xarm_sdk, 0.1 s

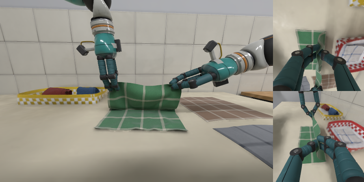R 471 -147 888, 26 87 -41, 96 -24 11, 0, tips 0 -5 145, 12 4 146, -12 4 146. L 487 55 886, 10 -11 -99, 99 -9 11, 0, tips 0 4 146, 12 -4 147, -12 -4 147. Base. Head -3 12. Camera 185 -5 933, 98 -5 -21, -5 -100 0
right.set_servo_cartesian([471.4, -146.8, 888.5, 164.7, -65.0, 90.0])
right.set_gripper_position(0)
right.move_thumb(0.0, -4.9, 144.9)
right.move_index(11.5, 4.0, 146.1)
right.move_middle(-11.5, 3.8, 146.1)
left.set_servo_cartesian([487.2, 54.9, 886.2, 173.4, 5.8, 84.2])
left.set_gripper_position(0)
left.move_thumb(0.0, 4.1, 146.0)
left.move_index(11.5, -4.2, 147.2)
left.move_middle(-11.5, -4.2, 147.1)
base.move(0.0, 0.0, 0.0)
head.move(-2.9, 12.1)

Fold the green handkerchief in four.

right.set_servo_cartesian([464.1, -145.8, 882.6, 161.0, -64.8, 93.4])
right.move_thumb(0.0, 7.2, 138.8)
right.move_index(11.5, -4.8, 142.2)
right.move_middle(-11.5, -4.7, 142.1)
left.set_servo_cartesian([479.2, 55.3, 880.6, 171.8, 5.7, 84.0])
left.move_thumb(0.0, -10.3, 138.6)
left.move_index(11.5, 7.6, 141.9)
left.move_middle(-11.5, 7.1, 141.7)
base.move(0.1, 0.1, 0.0)
